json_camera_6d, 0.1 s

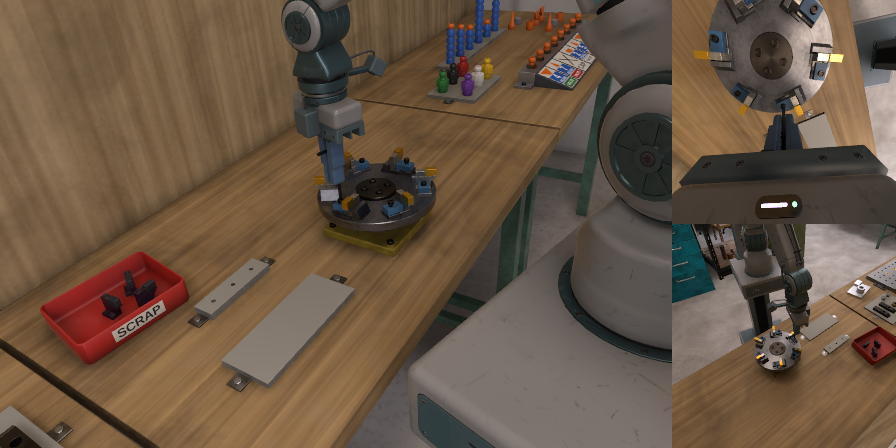R -3 -76 815, 10 83 54, 58 39 -72, 4. Base. Camera 525, -10 -83 -55
{"arm": {"position": [-0.003, -0.076, 0.815], "rotation": [0.809, -0.388, 0.441, 0.578, 0.393, -0.715], "gripper": 0.004}, "base": [0.000, 0.000, 0.000]}

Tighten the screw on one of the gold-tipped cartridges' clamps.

{"arm": {"position": [0.000, -0.075, 0.813], "rotation": [0.400, -0.529, 0.748, 0.911, 0.138, -0.389], "gripper": 0.000}, "base": [0.000, 0.000, 0.000]}
